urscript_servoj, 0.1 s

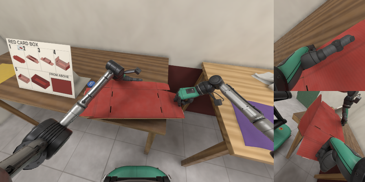R joints 32 46 -28 81 93 -77 -77, 479 -254 786, 0 10 -100, 10 99 10, 0, tips 21 44 80, 18 42 122, 6 43 75, -10 40 66, -23 39 60. L joints 44 15 -39 86 16 -85 39, 576 84 828, -15 -1 -99, -99 -6 15, 48, tips 123 -19 41, 23 -80 105, 5 -85 111, -13 -79 106, -37 -118 91. Torso joints 255. Base. Head 0 42. Camera 132 0 1306, 66 0 -75, 0 -100 0
servoj([0.5606, 0.8106, -0.4891, 1.4142, 1.6188, -1.3496, -1.3469]) # right
rq_move(255) # right
set_thumb([0.021, 0.044, 0.080]) # right
set_index([0.018, 0.042, 0.122]) # right
set_middle([0.006, 0.043, 0.075]) # right
set_ring([-0.010, 0.040, 0.066]) # right
set_little([-0.023, 0.039, 0.060]) # right
servoj([0.7735, 0.2541, -0.6730, 1.4964, 0.2782, -1.4922, 0.6833]) # left
rq_move(127) # left
set_thumb([0.123, -0.019, 0.041]) # left
set_index([0.023, -0.080, 0.105]) # left
set_middle([0.005, -0.085, 0.111]) # left
set_ring([-0.013, -0.079, 0.106]) # left
set_little([-0.037, -0.118, 0.091]) # left
set_torso([0.255])
set_base([0.000, 0.000, 0.0000])
set_head([-0.0008, 0.7337])

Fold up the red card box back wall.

servoj([0.5618, 0.8124, -0.4877, 1.4180, 1.6198, -1.3519, -1.3436]) # right
set_ring([-0.010, 0.040, 0.067]) # right
set_little([-0.022, 0.039, 0.060]) # right
rq_move(128) # left
set_index([0.023, -0.081, 0.105]) # left
set_ring([-0.014, -0.078, 0.105]) # left
set_little([-0.038, -0.119, 0.090]) # left
set_base([0.000, 0.000, -0.0002])
set_head([-0.0034, 0.7337])
